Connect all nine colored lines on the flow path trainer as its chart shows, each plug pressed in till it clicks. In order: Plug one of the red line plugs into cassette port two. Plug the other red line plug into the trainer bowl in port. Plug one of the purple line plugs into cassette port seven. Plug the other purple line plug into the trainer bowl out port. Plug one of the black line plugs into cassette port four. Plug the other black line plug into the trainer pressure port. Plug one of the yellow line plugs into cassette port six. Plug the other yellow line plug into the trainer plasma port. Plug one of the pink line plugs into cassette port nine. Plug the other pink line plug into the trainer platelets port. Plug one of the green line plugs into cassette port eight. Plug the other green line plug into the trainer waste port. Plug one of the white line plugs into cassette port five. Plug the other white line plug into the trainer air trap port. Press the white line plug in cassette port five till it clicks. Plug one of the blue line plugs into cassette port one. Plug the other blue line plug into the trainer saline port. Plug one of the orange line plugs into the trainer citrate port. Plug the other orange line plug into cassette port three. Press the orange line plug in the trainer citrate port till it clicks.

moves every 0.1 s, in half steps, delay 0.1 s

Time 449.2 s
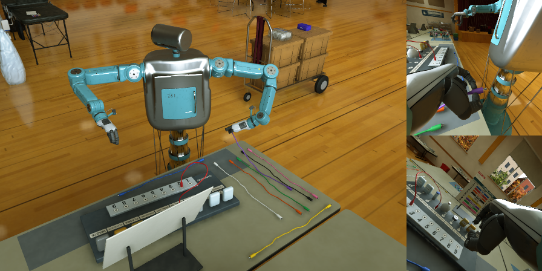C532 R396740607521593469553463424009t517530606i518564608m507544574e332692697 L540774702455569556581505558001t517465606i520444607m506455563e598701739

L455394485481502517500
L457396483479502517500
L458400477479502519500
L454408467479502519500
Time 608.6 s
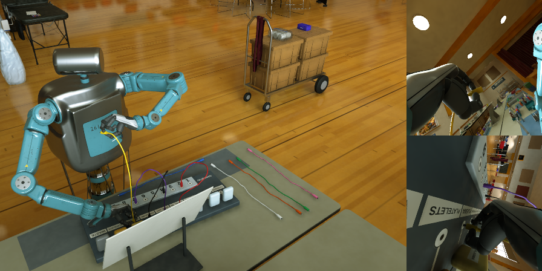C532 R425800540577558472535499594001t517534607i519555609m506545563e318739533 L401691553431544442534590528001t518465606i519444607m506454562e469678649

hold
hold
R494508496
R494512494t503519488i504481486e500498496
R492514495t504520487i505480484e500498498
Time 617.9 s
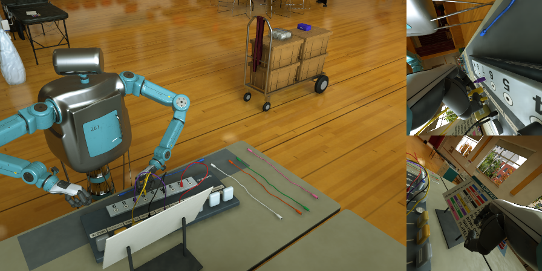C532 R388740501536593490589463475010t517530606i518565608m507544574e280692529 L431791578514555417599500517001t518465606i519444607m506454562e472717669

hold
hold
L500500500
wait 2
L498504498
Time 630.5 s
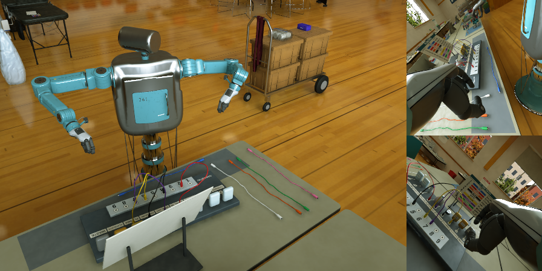C532 R372740587526593472563462432010t517530606i518565608m507544574e297692673 L529737690487598513553496585015t517474607i518432608m507456574e548702772

B483564450
L500500498 B483561452
B483558454
B484555457
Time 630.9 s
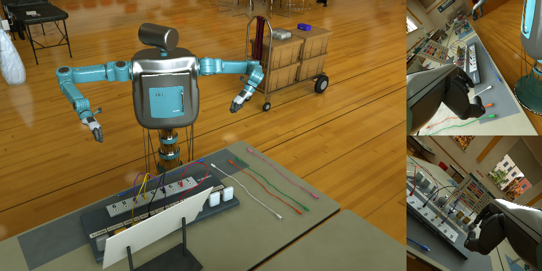C532 R377740614520593468550462422010t517530606i518565608m507544574e316692707 L550737688489598515567496574015t517474607i518432608m507456574e579702766

B486551460
B487546464
B488541468
B489536472
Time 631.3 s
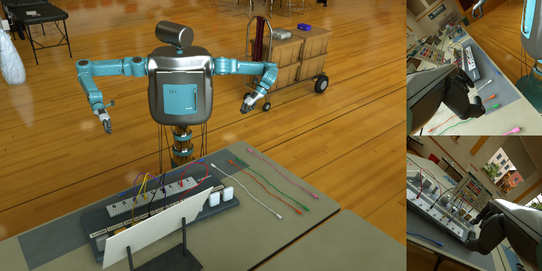C532 R384740633516593466540462416010t517530606i518565608m507544574e334692733 L564737685491598516575496566015t517474607i518432608m507456574e602702759

B491530476
B492524480
B494519485
B496513490
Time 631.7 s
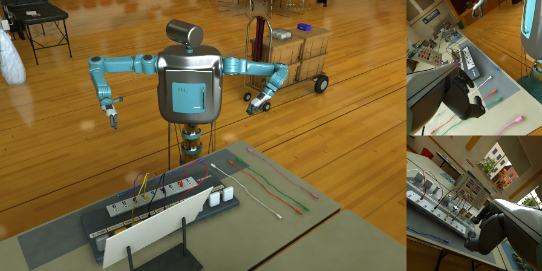C532 R389740644514593465533462414010t517530606i518565608m507544574e347692747 L573737682492598517580496560015t517474607i518432608m507456574e616702753

B498507495
hold
hold
hold
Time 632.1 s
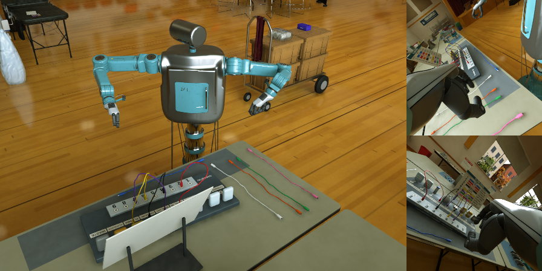C532 R390740647513593465532462413010t517530606i518565608m507544574e351692751 L575737681493598517581496558015t517474607i518432608m507456574e620702751

hold
hold
L500510506
L501524512
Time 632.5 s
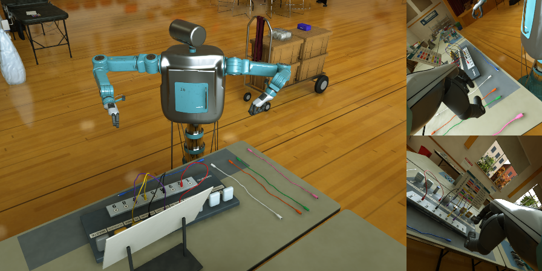C532 R390740646513593465532463413010t517530606i518565608m507544574e350692750 L575737681493598517581496558015t517474607i518432608m507456574e620702751

L502548524
L502568534
L503586544e484520555
L503598550498502500500e478526556
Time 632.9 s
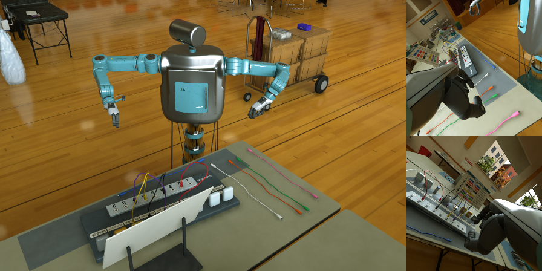C532 R390740646513593465532462413010t517530606i518565608m507544574e350692751 L575747685493598517581496558015t517474607i518432608m507456574e619704757

L503604546e481518545
L503606540e486510531
L502608528e491516513
L501606518e498514496
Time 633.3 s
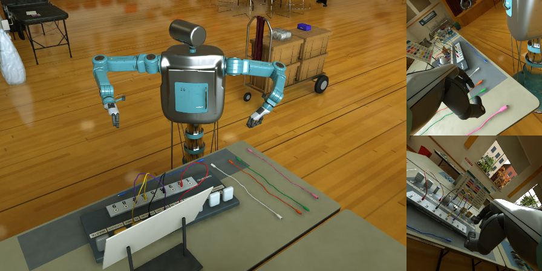C532 R390740647513593465532463413010t517530606i518565608m507544574e350692751 L576768695492598516582497557015t517474607i518432608m507456574e615708767

L503590508e503512484
L502570502e514490469
L500558498500502500500e535440427
L498558500e539420393
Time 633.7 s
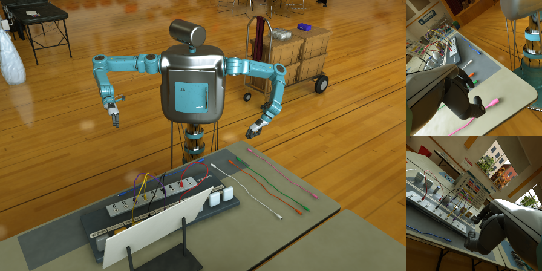C532 R390740647513593465532463413010t517530606i518565608m507544574e350692751 L576787697492598516582497557015t517474607i518432608m507456574e616709763

L498564500500500500500
L500558498
L502542500
L500520500
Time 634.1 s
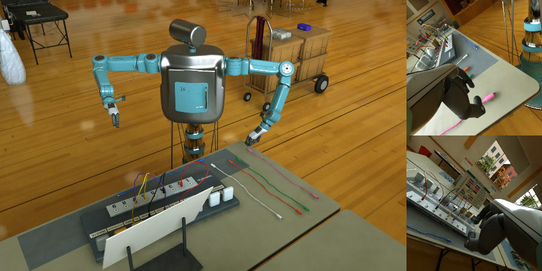C532 R390740646513593465532463413010t517530606i518565608m507544574e350692750 L576800697492598517582497557015t517474607i518432608m507456574e621697740

L500508500
hold
hold
hold
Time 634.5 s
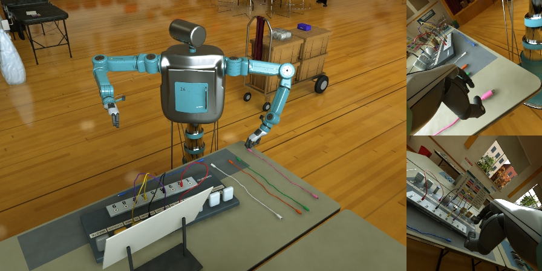C532 R390740646513593465532463413010t517530606i518565608m507544574e350692750 L576803697493598516582497557015t517474607i518432608m507456574e621696735

hold
hold
L498498500
hold
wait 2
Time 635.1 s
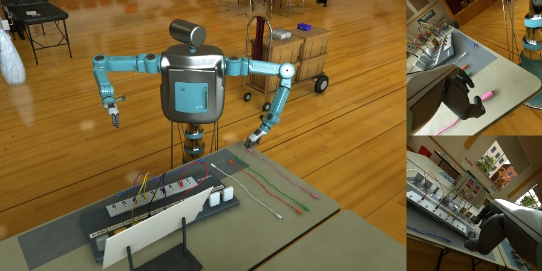C532 R390740646513593465532462413010t517530606i518565608m507544574e350692750 L576803697493598516582497557015t517474607i518432608m507456574e621696735

L496510502
L494522506
L495524508
L496520506
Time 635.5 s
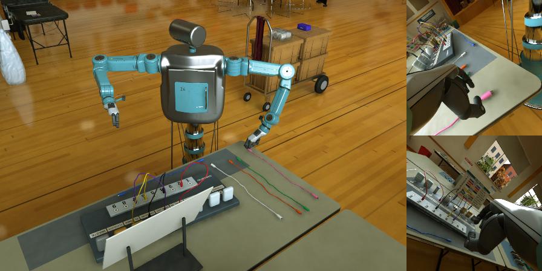C532 R390740647513593465532462413010t517530606i518565608m507544574e350692751 L575805698492598516582497557015t517474607i518432608m507456574e621697732

L498518504500500498500
L498518504
L496518504
L496518504
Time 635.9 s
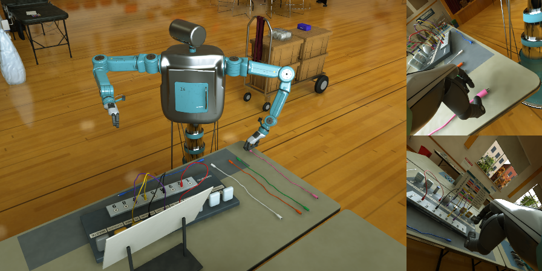C532 R390740646513593465532463413010t517530606i518565608m507544574e350692750 L574809699493598516582496557015t517474607i518432608m507456574e620698727

L498520502
L500522502
L500518502
L500512500
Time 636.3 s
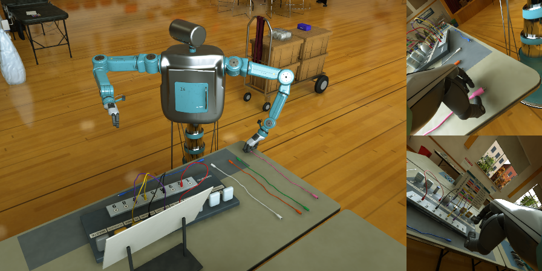C532 R390740646513593465532462413010t517530606i518565608m507544574e350692750 L574812700494598517582496557015t517474607i518432608m507456574e620702727

L500506500
Li499499500
hold
Lt500498500i499501501
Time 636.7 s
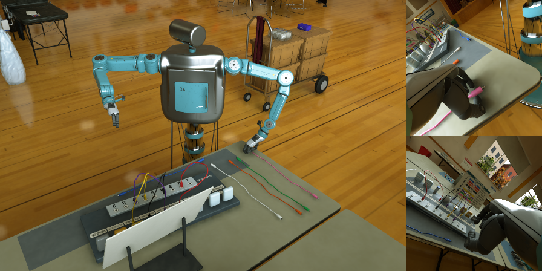C532 R390740647513593465532462413010t517530606i518565608m507544574e350692750 L574814700493598516582496557014t517474607i518433607m507456574e620703728

Lt500495500i500504501
hold
Li500504501
Li500504501
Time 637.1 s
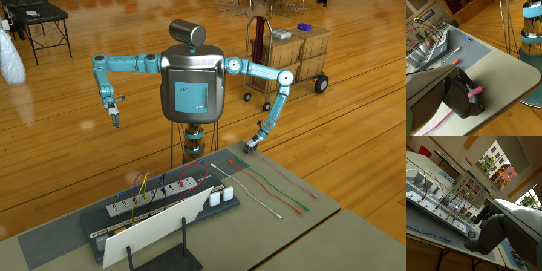C532 R390740646513593465532462413010t517530606i518565608m507544574e350692750 L574814700493598516582497557009t517470607i518436607m507456574e620703728

L502504502t500498500i500504501
Li501505501
Lt501497500i501505501
Lt500497500i500505500
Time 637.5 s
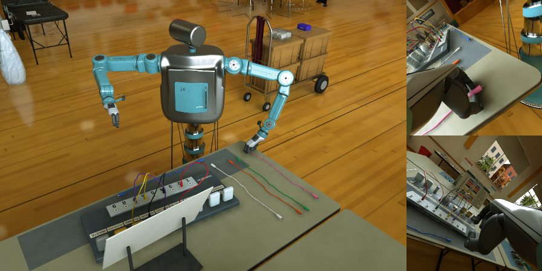C532 R390740646513593465532462413010t517530606i518565608m507544574e350692750 L574814699493598516582497557004t517467607i519441608m507456574e620703728

Lt501500499i500500499
Lt500498498i500502498m500500498
Lt501496497i501504497m500500497
Lm500500497
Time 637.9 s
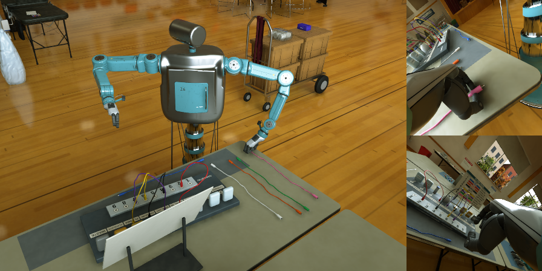C532 R390740646513593465532462413010t517530606i518565608m507544574e350692750 L574814700493598516582496557003t518467606i519442607m507456573e619703728

L500504502506500504500t501496499i501505499m500500497
L502502502515500509500t500496499m500500497e498512498
L502504502523500514500m500500497
L502504502529498520500m500500497
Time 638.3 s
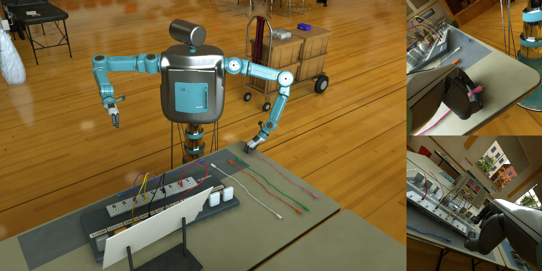C532 R390740646513593465532463413010t517530606i518565608m507544574e350692750 L574814700489597522582497557002t518466606i519443607m507456569e619704727

L502506500534498522500
L500506500536498524500m500500497
L500506500536500522500
L500506502536500522500m500500497e479552481
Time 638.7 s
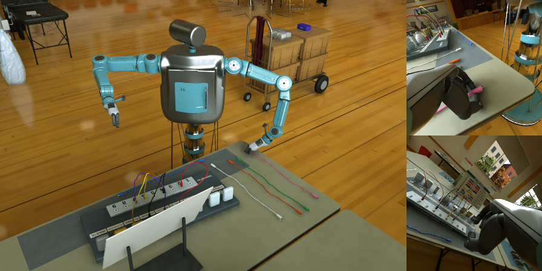C532 R390740647513593465532462413010t517530606i518565608m507544574e350692751 L573814700473586543582497557002t518466606i519443607m507456566e617710724

L500506502534500522500
L500506504534498522500e471560488
L500506502523498514500m500499499
hold
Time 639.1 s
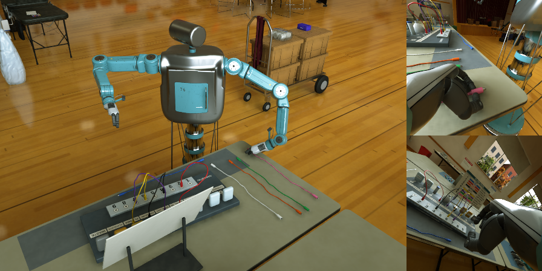C532 R390740646513593465532462413010t517530606i518565608m507544574e350692751 L573814701460569561582497557002t518466606i519443607m507456564e612721720

hold
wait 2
L500502504
L500500504t501492496i501508496
L498490502t501487493i502512493e505496510
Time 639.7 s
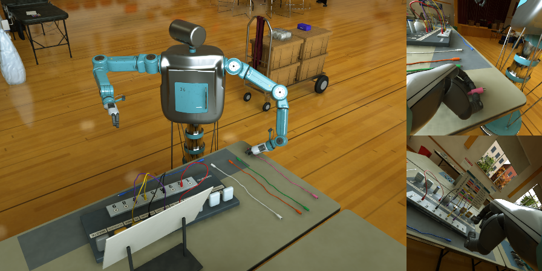C532 R390740647513593465532462413010t517530606i518565608m507544574e350692751 L573814701459567562582497557002t518466606i519443607m507455563e611723720

L500476502e511486513
L500454502t501486493i502513493
L498434500t501488494i501512494
L492412497t501489495i500510495
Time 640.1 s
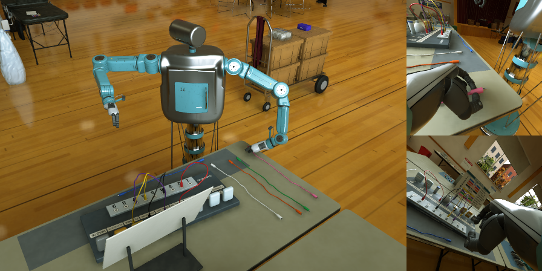C532 R390740646513593465532462413010t517530606i518565608m507544574e350692751 L573809702460567562582496557002t517466606i520444607m507455563e614719722

L484400495t502488493i500511493
L470396494498502504500t503486493i502512493
L457398493496502506500t503486492i503513492
L447402492493502511500
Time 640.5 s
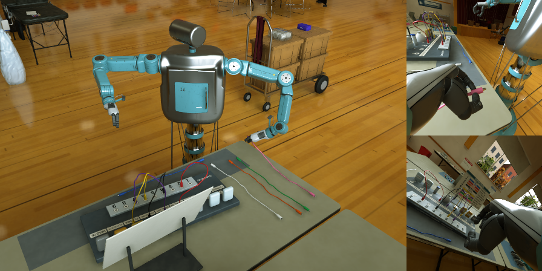C532 R390740646513593465532462413010t517530606i518565608m507544574e350692751 L569789701460568562582497557001t517466606i519444608m507455563e619704727

L439404490489504515500
L437404490485504517500
L437404490485504517500
L437404490485504517500
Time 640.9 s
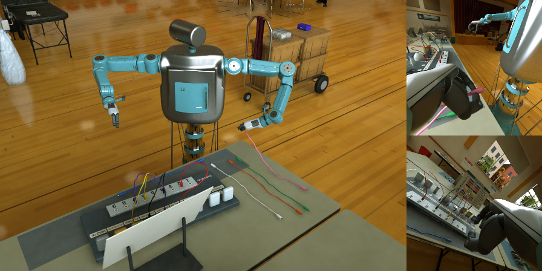C532 R390740646513593465532463413010t517530606i518565608m507544574e350692751 L557768698456569557584509554001t518465606i519444608m507455563e621692730

L437406488485506519500
L435412484483506519500
L431418481485504517500
L422430475485504517500
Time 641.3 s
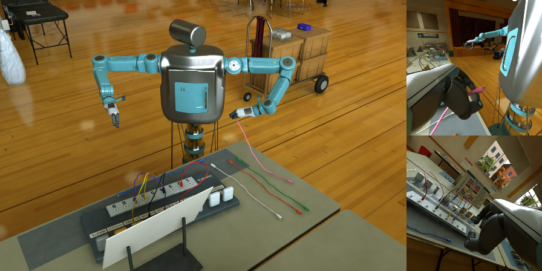C532 R390740646513593465532462413010t517530606i518565608m507544574e350692751 L543748695450570551584525549001t518465606i519444608m507455563e621687732

L414442470485504517500
L406454468483504519500
L398462469483504519500
L396466471483504517500e469574428
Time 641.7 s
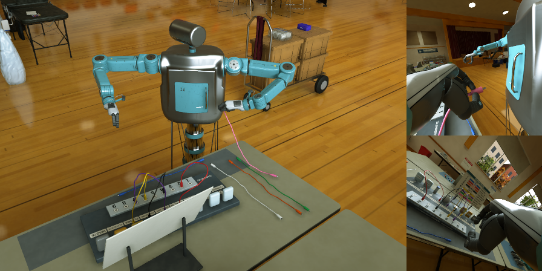C532 R390740646513593465532463413010t517530606i518565608m507544574e350692751 L525736689443569545582540542001t518465606i519444608m507455563e620696725

L394466475485504517500e460564421
L392466479485504517500
L391466485483504517500
L391464489483504517500
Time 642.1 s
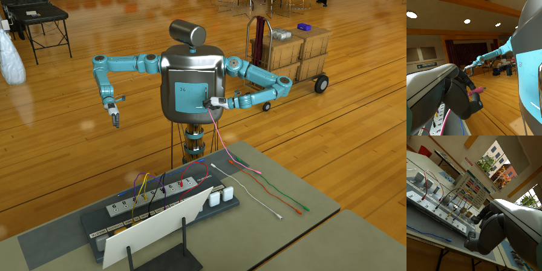C532 R390740646513593465532463413010t517530606i518565608m507544574e350692751 L503728684437566540577554534001t518465606i519444607m507455563e612710709

L391466493483502517500
L391466493483502517500e422518421
L395466493483504517500e419510425
L407468490483504517500
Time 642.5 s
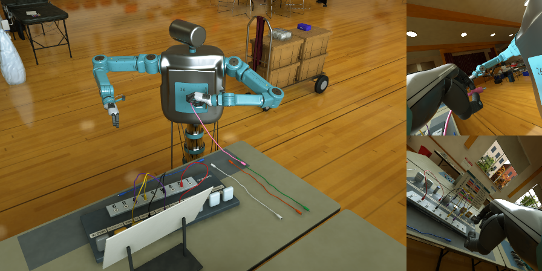C532 R390740646513593465532463413010t517530606i518565608m507544574e350692751 L483721682431563535572565525001t518465606i519444607m507455563e597718691

L427470487483504517500
L473472480483504517500
L518474475483504517500t501488494i502512493
L564474468483504517500t501492497i502508496m500500499
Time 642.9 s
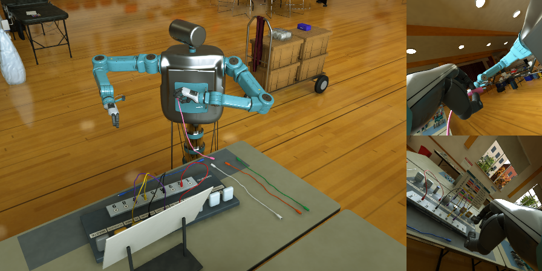C532 R390740646513593465532463413010t517530606i518565608m507544574e350692751 L465713679424558530563577512001t518465606i519444608m507455563e584722682

L594476464483504517500t500494498i500506497
L606478463483504517500t501492496i499507495e546518551
L608478463483504517500t501490495i500509494e541510543
L608476463485506515500t501489494i501510494e523520539
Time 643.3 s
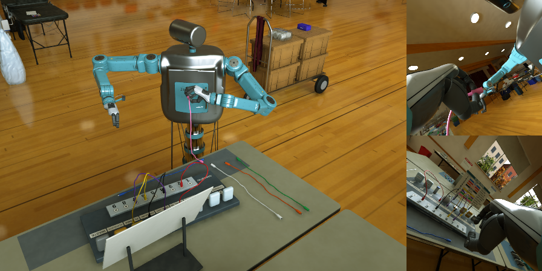C532 R390740646513593465532462413010t517530606i518565608m507544574e350692751 L482707672418551525553585501002t517466607i519444608m507455562e590728692

Rt500497500i500503500 L606476463487506513500t502488494i502511494e504530532
R508496499498498502500t500491502i499509500 L598474465491504511500t502486493i503512493m500500501e497524520
R522494498494494504500t498488502i498512500 L584474470492504507500i503513492e497512508
R542486495491488511500t498490502i499509500 L563468478e494502496
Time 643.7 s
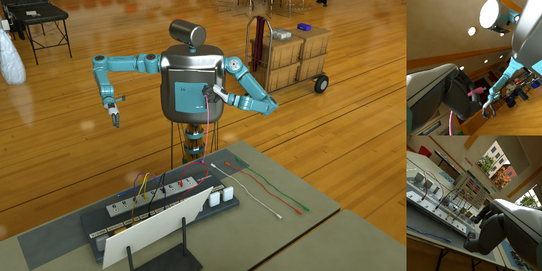C532 R390740646513593465532462413015t517526607i517568608m506544574e350692750 L504702664414545522544589491001t517466606i519444607m507455562e593733699

R560482492487482515500t499495499 L539460485e491498487
R576476491483476517500 L518450493
R586474490479474519500 L506438498t502490495i502509495m500500499
R592472490477474522500 L500420500t501494497i501506497
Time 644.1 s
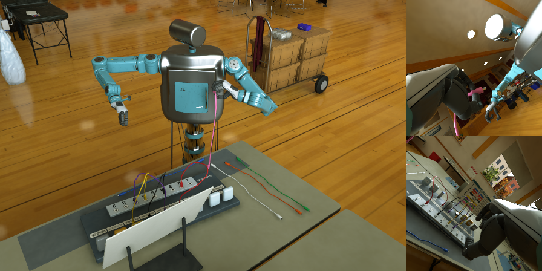C532 R402736645509590457546458422029t516517607i516577608m506544574e351693746 L513693661413545523543590488001t517466606i519444607m507455563e592732696

R593472488477474522500 L500406500
R591472486479472521500 L500396500500500502500e481458455
R591474484479472521500 L498388500
R593472482477474520500 L498384500
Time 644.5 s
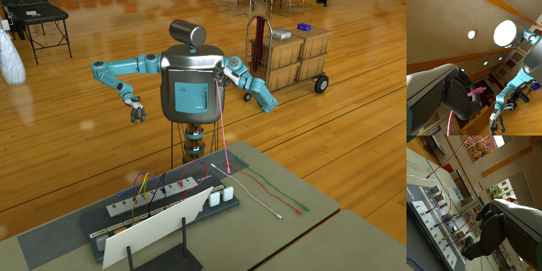C532 R421730642505583445567456440029t516517607i516577608m506544574e352696735 L514674661414545523543589488002t518466606i519444608m507455562e590723688

R595472479477474520500 L500384500
R599472483479472521500e532502418 L500386500t501492496i502507496m500500501
R601472489479472521500e537496419 L500386500t501490495i502509495
R602472499479474521500 L500384500t501489495i502510494
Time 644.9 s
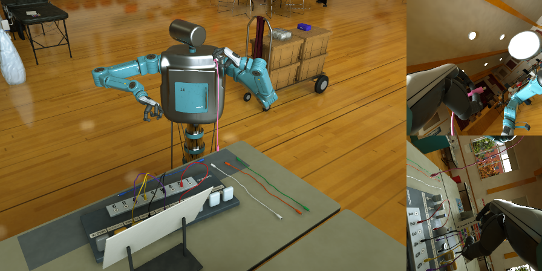C532 R441724638505574433583460461029t516517607i516577608m506544574e358699718 L513650661414545523543590488002t518466606i519444608m507455562e586708678

R603474509479474519500 L500384502t501488494i501511493e478404477
R603474517477472520500 L500392502t502486493i502512492
R602472523477472522500 L500402502i499513492
R600472529479474521500 L498424500t503486492
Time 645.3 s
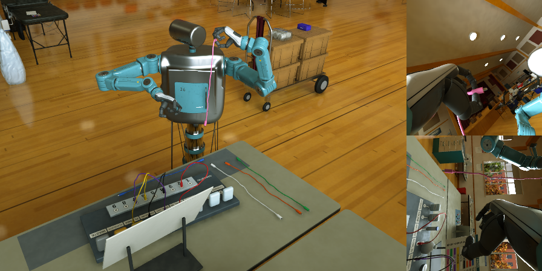C532 R463717639508564423594469485029t516517607i516577608m506544574e368698702 L513626661414545523543589488001t517466606i522444607m507455563e581689673

R599472535479474521500 L500446500
R595472542479472521500e564466445 L500472500t502487494i501511493
R589474546479472519500e565458453 Lt502492496i500508495m500500499
R579476547479474519500 Lt502494498i500506497
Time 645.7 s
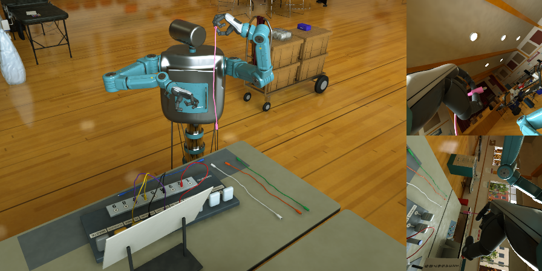C532 R484711646514553416598484507029t516517607i516577608m506544574e382693689 L513614661413544523543590488001t517465606i520444608m507455563e577678672

R569478543483478517500 Lt501494497
R550482535487484513500
R532490522492490507500
R513496511496494502500
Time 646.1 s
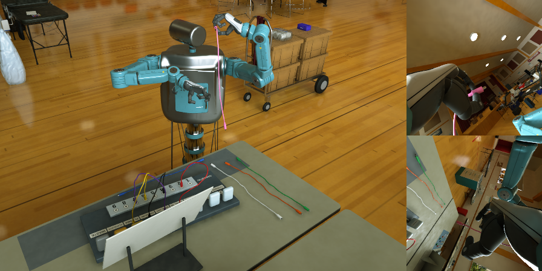C532 R498707654521545413597497523029t516517607i516577608m506544574e394685682 L513614661413544523543590489002t518466607i519444608m507455562e577678672

R504498504
hold
hold
hold
